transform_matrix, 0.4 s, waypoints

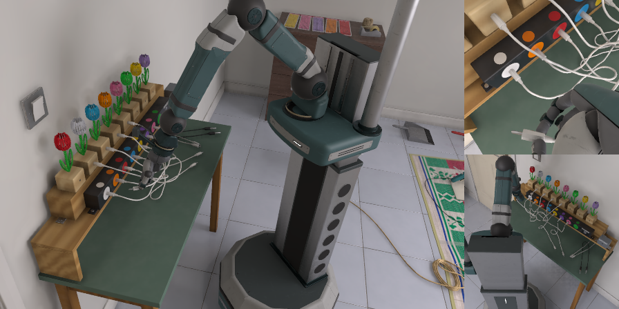R 621 -20 236, 60 48 -64, -20 -68 -70, 0, tips 17 34 106, 20 55 108, 6 44 63. Base. Camera 877 855 1040, -44 -68 -59, -86 50 7
matrix: 0.776 -0.198 0.599 0.621 -0.547 -0.685 0.482 -0.020 0.314 -0.701 -0.640 0.236; gripper: 0.000; thumb: 0.017 0.034 0.106; index: 0.020 0.055 0.108; middle: 0.006 0.044 0.063
base: 0.000 0.000 0.000

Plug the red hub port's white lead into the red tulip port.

matrix: 0.551 -0.446 0.705 0.711 -0.808 -0.494 0.319 -0.072 0.206 -0.746 -0.633 0.243; thumb: 0.020 0.043 0.102; index: 0.021 0.046 0.103; middle: 0.007 0.045 0.062
